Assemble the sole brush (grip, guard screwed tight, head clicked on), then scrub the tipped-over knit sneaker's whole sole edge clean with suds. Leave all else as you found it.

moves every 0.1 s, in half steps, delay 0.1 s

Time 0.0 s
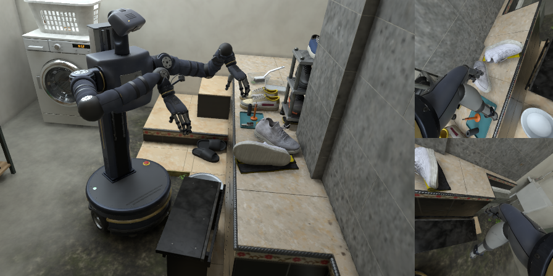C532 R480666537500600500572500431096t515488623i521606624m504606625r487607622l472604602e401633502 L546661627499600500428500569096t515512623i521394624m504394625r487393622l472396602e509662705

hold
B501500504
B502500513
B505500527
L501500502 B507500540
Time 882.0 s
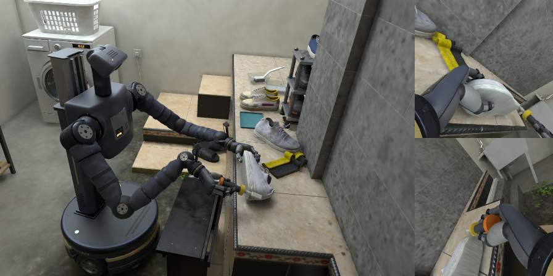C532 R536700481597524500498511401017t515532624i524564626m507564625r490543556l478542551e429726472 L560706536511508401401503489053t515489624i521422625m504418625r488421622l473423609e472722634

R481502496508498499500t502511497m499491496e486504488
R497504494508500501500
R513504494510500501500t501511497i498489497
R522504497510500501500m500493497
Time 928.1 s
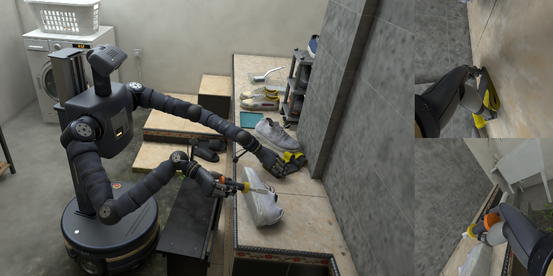C532 R533676453597525505506496400018t515529625i524563626m506561625r490542559l479541553e424710449 L594721542561571535447503585096t515509623i521392623m504390622r487392621l472395601e495683601

Rr500499503 Li500503501m500503501
Rt501503499l500500502 Lt501497501
Ri499497499r500500502l500500502 Li500502501r500501500l501501501
Rt501503500r500500502 L500500500m500501501r500501500e501494504
Rt501504499 L496500501500502498500t501494502i500504502m500504502r500504500l500503502
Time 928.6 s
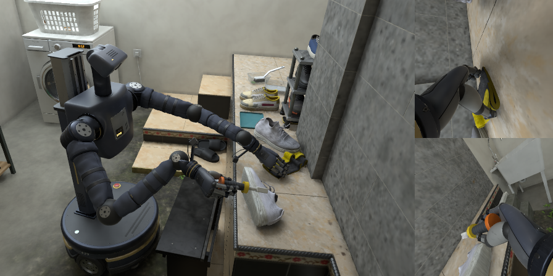C532 R533676453597525505506496400019t515528625i524563626m507561625r490541562l479540556e424710449 L594721542561571536447503585096t514506623i520396624m504393623r487394622l472396603e495683601

Rt501506499i499496499m500499500r500500499 L492500503500504498500
Rt501505499l500500499 L487500506500504500500t501494502i500505502m500505501r500504500l500502501
L481500507500506502500t501492502i501508502m500508501r500508500l500505503
Ri500496499m500500499 L477500507500508500500t501497501i501505501m500506500
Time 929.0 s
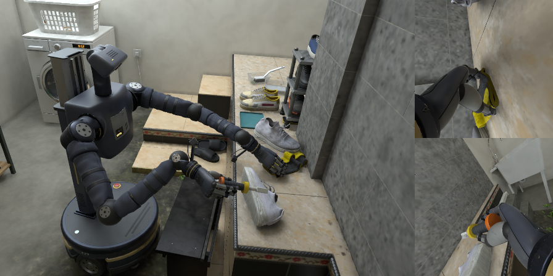C532 R533676453597525505506496400018t515529625i524563626m507561625r490541563l479540557e424710449 L592721543562570534449503586088t514501625i520399626m504397625r487399622l472400605e495683605

Rt501503499m500501500 L475500507498508500500t501501500m500503500l500504502
Ri500497499r500500501l501500501 L475500507498508500500t501504499i501499499
Rt502504499i499496499 L475500507500508502500t501505499m500499500r500501500
Rt502507499i499495499m500498500r500500499 L475500507502508502500
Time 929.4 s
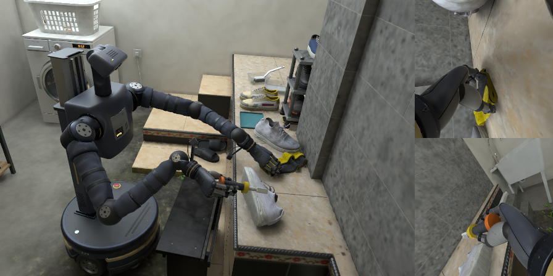C532 R533676453597525505506496400019t515528624i524563626m507562625r490541562l478540556e424710449 L587720544564570530454504589081t514499626i521404626m504403626r487405622l472405607e496684613

Rt502510498m500497499r500500498l500500498 L476500505500508500500r500502500l500501500
Ri499494498r500500497 L482500504500506500500r500501500
Rt502507498m500499499r500500497l500500498 L488498504500504500500t500501500
Rt502505499i499495499r500501498l500501498
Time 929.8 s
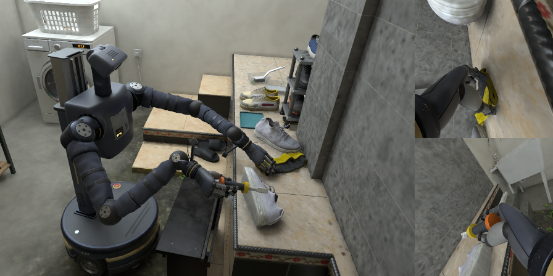C532 R533676453597525505506496400017t515530624i524563626m507561625r490541561l479540555e424710449 L582720545566571526459504591085t515502625i521402625m504402626r487407622l472406607e495685619

Rt502504499m500501500r500501500l500501499 Lt500501500
Rt502505499
Rr500500501l501500501
Rt502504499i500496498 L500500500
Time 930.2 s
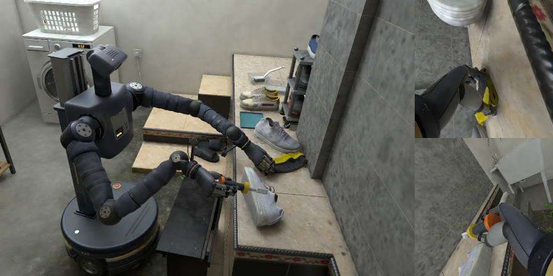C532 R533676453597525505506496400018t515529624i524563626m507561625r490542560l478541554e424710449 L582720545566571526460504592086t515504625i521403626m504402626r487407622l472406607e495685620

Rr500499501l500499501
Ri500496499r500499502l500499501
Rt502507499i499495499m500498500r500500501 L496500503500502500500
Rt502512497i498493498m499496498r500501499l500501499 L490500503500504500500
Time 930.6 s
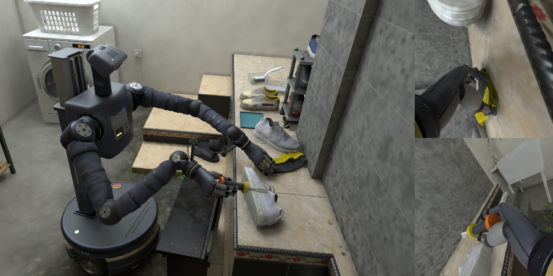C532 R533676453597525505506496400019t515529624i524563626m507561625r490541562l478540555e424710449 L581720545566571526460504592086t515504625i521403626m504402626r487407622l472406607e495685620

Rr500500497l501501498 L480500505500506500500
Rt502509498i499493498m500498499r500500497 L473500508500508500500
Rt502508498m501500500r500501497l500501498 L471498510500510500500
L471498508500510502500t500501500
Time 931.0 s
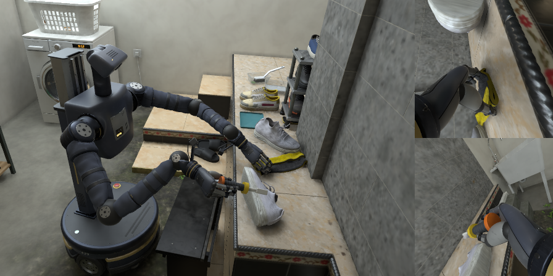C532 R533676453597525505506496400017t515530624i524563626m506560624r490541559l479541554e424710449 L577720546568570522465504594086t515504625i521403626m504402626r487407622l472406607e494686625

Ri499494498m500499500 L469500508500510502500e496494531
Rt502507498 L469500508500510500500e494494533
Rt502507499r500500501 L469498508500510500500
Ri499494499m500499500l501499501 L469500508500510500500
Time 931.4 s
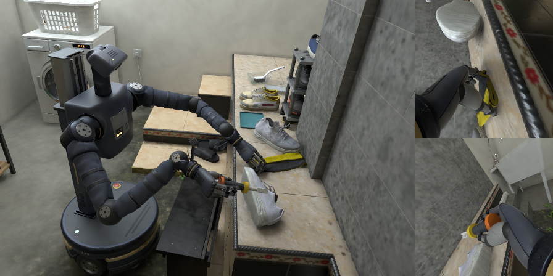C532 R533676453597525505506496400017t515530624i524563626m506560625r490542558l478541552e424710449 L570720548569570517473504596087t515505625i521403626m504402626r487407622l472406607e493685632

L469500510500510500500
L469498508500510500500
Rt502505499m499500500 L471498508500510500500t500505499i500495500m500495500r500492500l500492497
Ri499495499m500501500r500499501l500500501 L473500508500510502500t500506499i500496500m500494500r500488500l500491496
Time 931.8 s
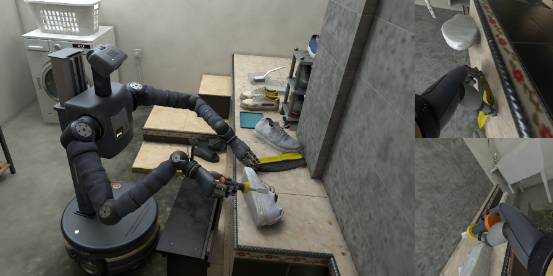C532 R533676453597525505506496400018t515529625i524563626m506561625r490542559l479541553e424710449 L564720549570570512480504598088t515505625i521402626m504402626r487407622l472406607e491685638

Rt501504499r500499502l500500502 L478500505500508502500
Rt501503499i499496499r500499503l500499502 L488500504i500498499
Rl500499502 L494500503
Rt501503499r500500502l500499502
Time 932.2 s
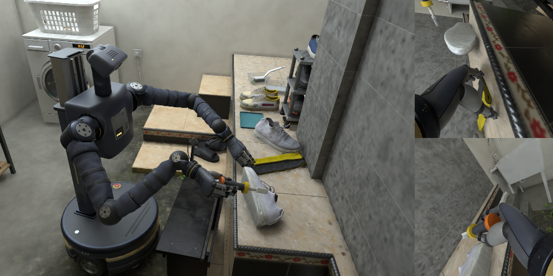C532 R533676453597525505506496400019t515529625i524563626m506562625r490541561l479540555e424710449 L560720550570571508485504599096t515510623i521398625m504396626r487395622l472397603e490685642

Ri500497499r500500502 L500500500
Rl500500502 Li499501501
hold
Rt501506499i500496499m500499500l501500500 Li499500500
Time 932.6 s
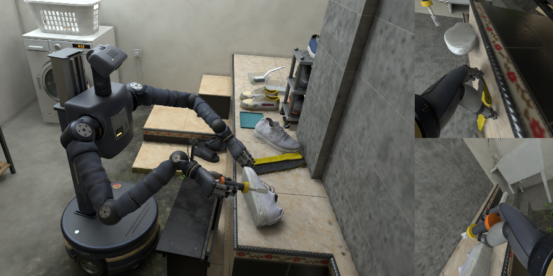C532 R533676453597525505506496400019t515528625i524563626m506562625r491541563l478539558e424710449 L560720550570571509485503599096t515510623i521396625m504396626r487395622l472397603e490685642

Rt501507499i499495499r499500499l501500498 L498498500t500501500i500498499m500498500r500499500l500499499
Rm500498499r499500498 L498494500t500510495i501489494m500490495r500490496l501495497
Rt502506499l500501498 L498486500t500515492i501481489m500482489r500482490l500485488
Rt502505499i499496499m500499500 L498478500t502518490i500485491m500486491r500486491
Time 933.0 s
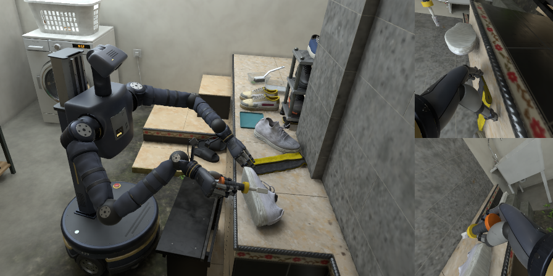C532 R533676453597525505506496400018t514529625i524563626m506561625r490541562l479539556e424710449 L559719550570571509485503599096t515516621i521391622m504390623r487389620l472394601e490685642

Rt502504499m500501500 L500472498t499512493i500489493m500489493
Rr500500501l500500501 L512474496500496500500t500506496r500495496
Rt501503499 L524482495500492500500m500497498
Ri500497499r500500502l501499502 L532494496500492500500i500499499l499496496
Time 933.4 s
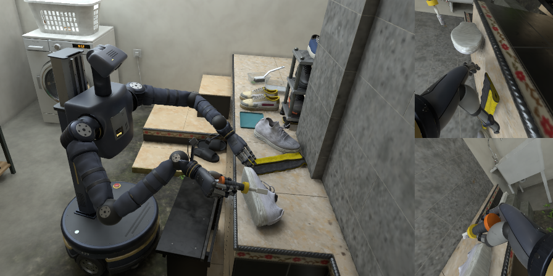C532 R533676453597525505506496400019t515529625i524563626m506562625r490541562l478540556e424710449 L561714550570571510482503598096t515530613i521377613m504376614r487377611l472385594e491683642

L536500495500492500500
Rt502504499i500496499m500499500 L538504497500490500500
Rt502507499i499495499m500498500r500500499l500500499 L538504495500490498500l499496496
Rt502509498i499495498r500501498l500501498 L536504497500490498500
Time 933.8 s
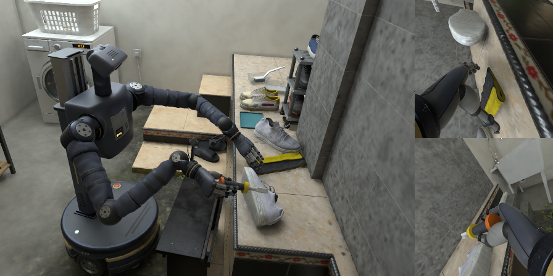C532 R533676453597525505506496400019t515528624i524563626m506561625r490541563l479539557e424710449 L569715549569571515476503597096t515531613i521376612m504376614r487375610l472384593e493683636

Rr500500497 L536504497500490500500l499496496
Rt502506499r500501497l500501498 L536506495500490500500
Rt502505499r500500499 L534510496500490500500
L524516499
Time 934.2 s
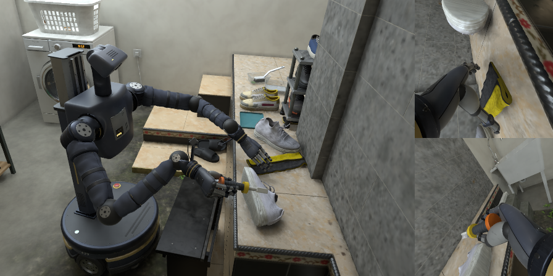C532 R533676453597525505506496400018t515529624i524563626m507561625r490541560l478540555e424710449 L577716548567571520468503595096t515531613i521376612m504376614r487375610l471380589e494683629

L512522500500498498500e501504492
L506524501
R500498500 L502522500
L498518498
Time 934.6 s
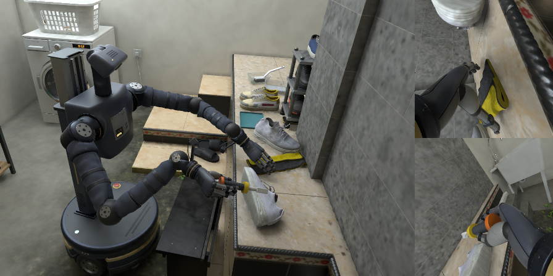C532 R533676453597525505506496400018t515529625i524563626m507561625r490541560l478541555e424710449 L580720548567571522466504594096t515531613i521376612m504376614r487375610l471380589e495684626

L498512498
L500506500
Rr500500501l501499501
hold
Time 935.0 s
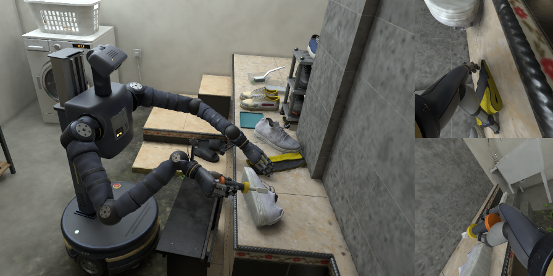C532 R533676453597525505506496400018t515529625i524563626m507561625r490541561l479540555e425710449 L580723548568571521466503594096t515531612i521376612m504376614r487375610l471380589e494686626

Ri499496499 Lt500497501i500503502m500503502r500503502l501502502
Lt500496502m500501501
Lt501492505i500505503m500502501
L500502500t501487507i500507503m500503501
Lt501487506i500507503m500504501r500504503l500502502
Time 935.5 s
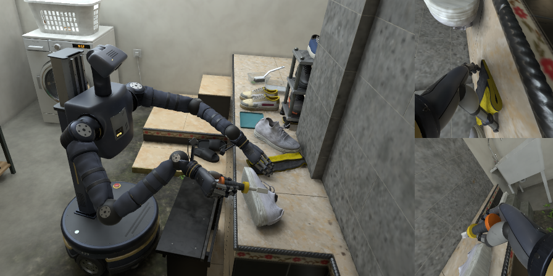C532 R533676453597525505506496400018t515529625i523563626m507561625r490541561l479540556e425710449 L580723548568571522466503594096t514527615i521379615m504378615r487378612l472382592e494686626

L498502500t502489505
L498500500t503491503i500504502m500502501r500504503l500503503
L496500499t503493503i500504502r500503502l500503502
L496498499t503493502i500504502m500502501r500503502l500503502
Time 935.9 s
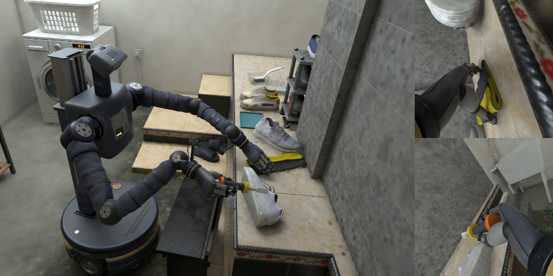C532 R533676453597525505506496400018t515529625i523563626m507561625r490541561l479540556e425710449 L579722548568570522466503594096t512517619i520385617m504382616r487382615l472385594e494685626

L496498499t503494502i500504502m500503502r500503502l500502502
L498498498t503494502i500503502m500503502r500503502l500502502
L498498498t503494502i500503502m500503502
L496498499t503494502i500503502m500503502r500503502l500503502
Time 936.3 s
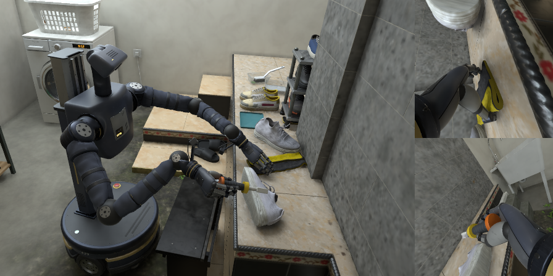C532 R533676453597525505506496400018t515529625i523563626m507561625r490541561l479540556e425710449 L579722548568571522466503594096t513512621i520390620m504385618r488386617l472388597e494685627

L496496499t502495502i500503502m500503502l500503502
Lt502495502i500503502m500503502r500503502l500503502
L498498500t502495501i500504502m500503502r500503502l500503502
L498498500t502495501i500504502m500503502r500503502l500503502
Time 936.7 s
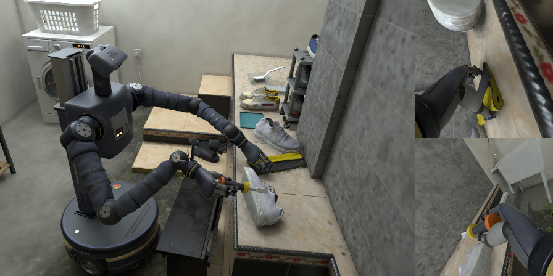C532 R534676453597525505506496400018t515529625i523563626m507561625r490541561l479540556e425710449 L578721548567571522466503594096t513506623i520393622m504388621r488389619l472392600e494685627

Lt502495501i500504502m500503502r500503502l500503502
Lt501496501i501503501m500503501r500503501
Lt501492503i500507503m500507503r500506501l500504503
Lt501492503i500506503r500506500
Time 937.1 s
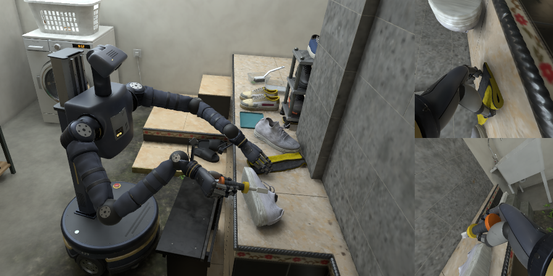C532 R533676453597525505506496400018t515529625i523563626m507561625r490541561l479540556e425710449 L578721548568571521466503594092t514502624i521398624m504392623r488393621l472395602e494685627

L500500500l500503502
Lt502491502i500507502m500509501r500505500l500504502
Lt502490501i500509501r500508500l500506503
hold
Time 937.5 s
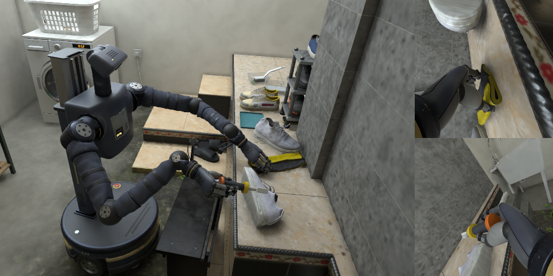C532 R533676453597525505506496400018t515529625i523563626m507561625r490541561l479540556e425710449 L578720548568571521467504594076t514494627i520404627m504402625r488400622l472400605e494685627

hold
Lt501496499i501504499m500502500r500502500l501502501
hold
Lt501496499i501504500m500502500r500502500l500502501
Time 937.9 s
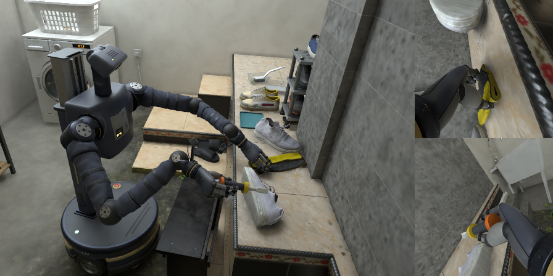C532 R533676453597525505506496400018t515529625i523563626m507561625r490541561l479540556e425710449 L578720547568570521467504594064t514487627i520410627m504406626r488406621l472405607e494685627

Lt501495499i501505500m500504500r500504500l500504502
Lt501495499i501506500m500505500r500505500l500504502
Lt501495499i501507500m500505500r500505500l500505501
Lt501491497i501512498m500510499r500510500l500510501
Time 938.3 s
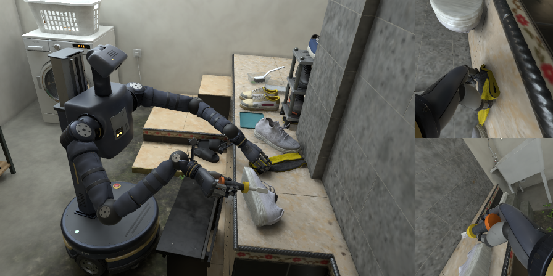C532 R533676453597525505506496400018t515529625i523563626m507561625r490541561l479540556e425710449 L578720547568570521467504594055t515482625i520413626m504410626r488411621l472409609e494685627

Lt501495498i501510499r500510500l500509500
Lt500499499i501509499m500508500r500511500l500509499
Li501505500m500506500r500509500l500507499
Lt500503500
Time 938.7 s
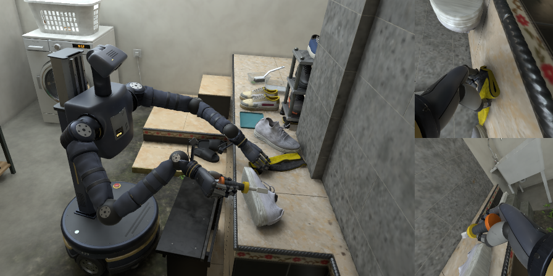C532 R533676453597525505506496400018t515529625i523563626m507561625r490541561l479540556e425710449 L578720547568570521467504594041t515477623i520422625m504420625r488423622l473422609e494685627

Lr500504500l500504500
Lt500502500r500503500
L498504502t500502501
L496504503
L490504503502502502500l500501500
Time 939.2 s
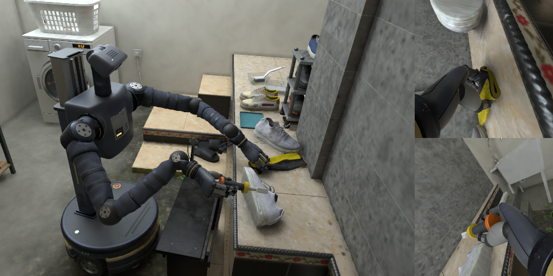C532 R533676453597525505506496400018t515529625i523563626m507561625r490541561l479540556e425710449 L577720547568570521467504594042t515480624i520423625m504423625r488429622l473427609e494685627

L484502504502506502500m500501500
L478502505500508500500l500501500
L476502505500508500500
L474502503500508502500r500501500l500501500
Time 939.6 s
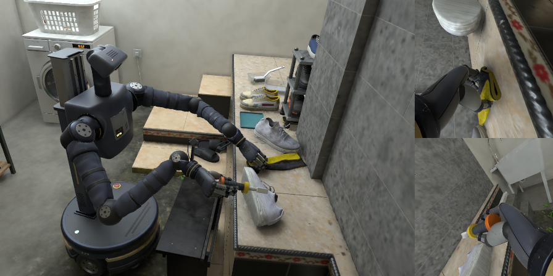C532 R534676453597525505506496400018t515529625i523563626m507561625r490541561l479540556e425710449 L574720548568570519470504595042t515481624i520425625m504424625r488430622l473427609e494685630

L474502503502508502500
L474502503502508500500
L476502503500508500500
L476500503500510502500
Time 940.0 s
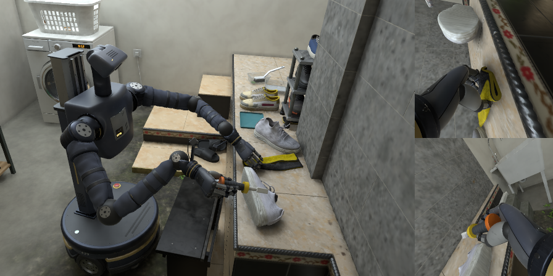C532 R533676453597525505506496400018t515529625i523563626m507561625r490541561l479540556e425710449 L569720548569570515475503597041t515481624i520425625m504424625r488430621l472428609e492685635

L476500505500510502500
L478500503500508500500
L484500502m500501500
L492500501500502500500
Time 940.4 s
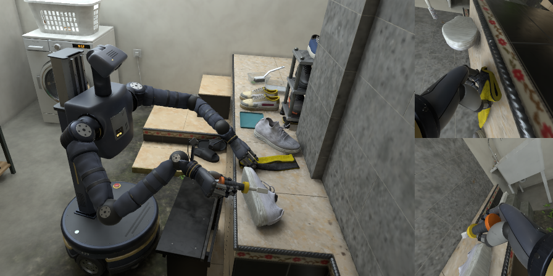C532 R533676453597525505506496400018t515529625i523563626m507561625r490541561l479540556e425710449 L564720549570571510482504598041t515481624i521425625m504424625r488430621l472428609e491685639

L496500501
Li500501500
hold
hold
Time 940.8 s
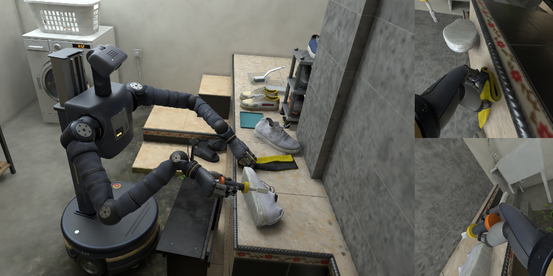C532 R533676453597525505506496400018t515529625i523563626m507561625r490541561l479540556e425710449 L563720549570571509483504598041t515481624i521426625m504425625r488430621l472428609e491686640

hold
Lt500504501i500494502m500497501
Lt500514501i500487502m500488502r499492502l500497500
Lt500523500i501475500m500484502r499482503l499488500
Lt500525498i501476498m500479501r500472501l499476497
Li500485498m500483500r500473498l499475495
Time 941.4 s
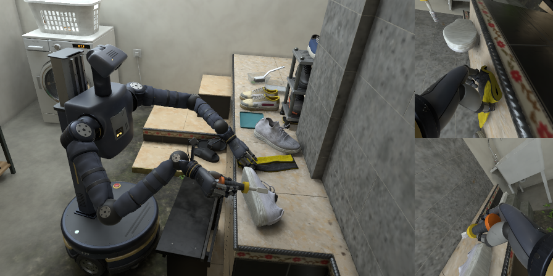C532 R534676453597525505506496400018t515529625i523563626m507561625r490541561l479540556e425710449 L563720549570571510483504598075t515499626i521406627m504411627r487418624l472420609e491685640

Lt500510498i500493498m500485498r500481497l501483494
Li500497499m500492498
Ll501496498
hold
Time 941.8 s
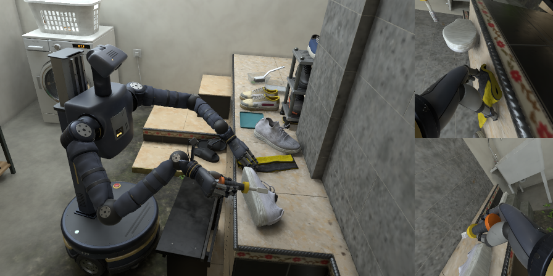C532 R534676453597525505506496400018t515529625i523563626m507561625r490541561l479540556e425710449 L563720549570571510483504598096t515512623i521396625m504394625r487394622l473401605e491686640

hold
hold
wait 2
L501498496
L501498492
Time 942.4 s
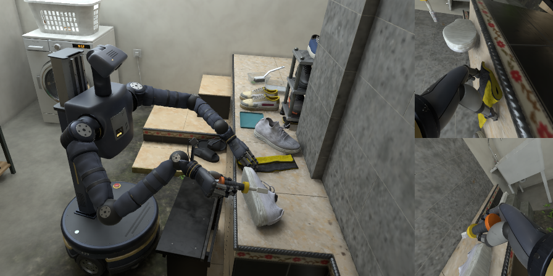C532 R534676453597525505506496400018t515529625i523563626m507561625r490541561l479540556e425710449 L563720549570571510483504598096t515513623i521394624m504394625r487394622l472397603e491685640

L502492486
L502482484
L501460492
L498442502498500502500e506466503
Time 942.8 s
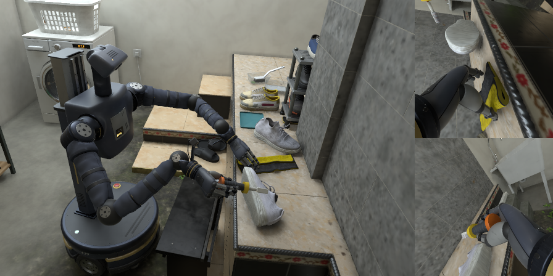C532 R534676453597525505506496400018t515529625i523563626m507561625r490541561l479540556e425710449 L563717546570571510483504598096t515513623i521394624m504394625r487394622l472397603e492685637

L496436501489496508500e505468505
L495438495476490517500e503480504
L492444489461484527500e502492500
L492448485450478535500
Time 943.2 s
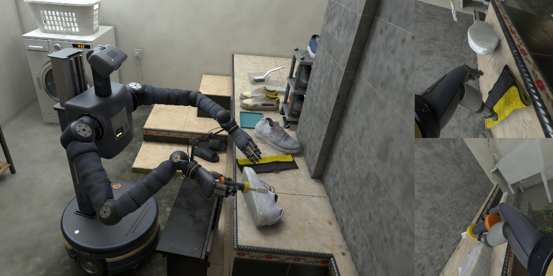C532 R534676453597525505506496400018t515529625i523563626m507561625r490541561l479540556e425710449 L562704545563578503477514596096t515513623i521394624m504394625r487394621l472397603e493679638

L492448483446476537500
L491450481444476538500
L491454481444478538500
L489460481444478538500
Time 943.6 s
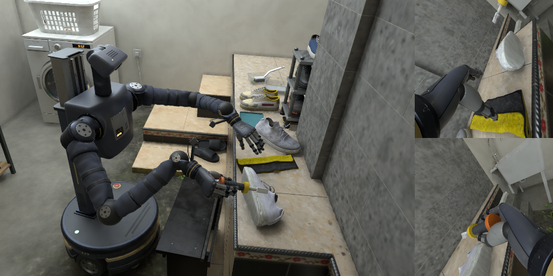C532 R534676453597525505506496400018t515529625i523563626m507561625r490541561l479540556e425710449 L560693540541589478453541578096t515513623i521394624m504394625r487394621l472397603e492681638

L489470481445476540500
L490482483445476540500e492532501
L492490485446476537500
L492496487446476537500
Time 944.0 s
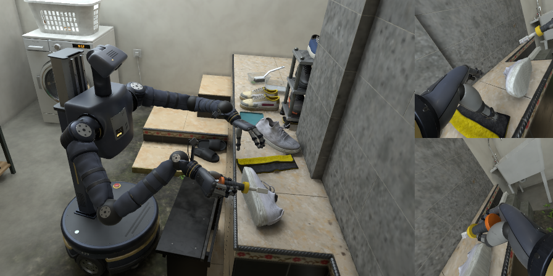C532 R534676453597525505506496400018t515529625i523563626m507561625r490541561l479540556e425710449 L557687535522582447428550548096t515513623i521394624m504394625r487394621l472397603e491687638

L490500485444478538500
L488502483444478538500
L490506485444476538500
L492510483444476538500
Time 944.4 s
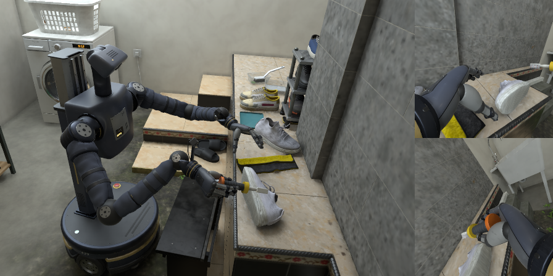C532 R534676453597525505506496400018t515529625i523563626m507561625r490541561l479540556e425710449 L554687531514558420409540514096t515513623i521394624m504394625r487394621l472397603e487700636

L491520479446478537500
L492532473448478537500
L498544472454480532500
L503552473461482527500
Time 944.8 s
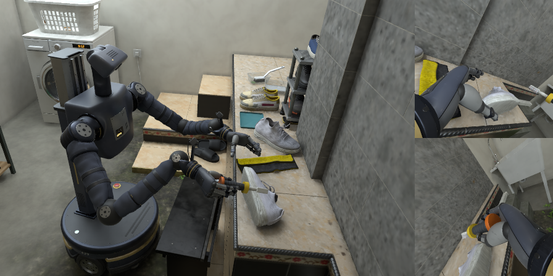C532 R534676453597525505506496400018t515529625i523563626m507561625r490541561l479540556e425710449 L553691525516527405402513487096t515513623i521394624m504394625r487394621l472397603e478719625

L501544480472488520500
L500528488481492513500
L501512494
L500504498
